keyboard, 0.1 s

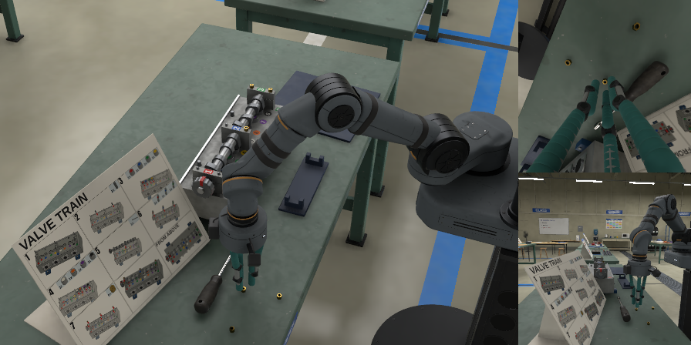R -27 1281 1099, 0 100 0, -52 0 -85, 20. Base. Camera 1320, 0 66 75, 100 -1 0

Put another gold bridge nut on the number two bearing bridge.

> r1
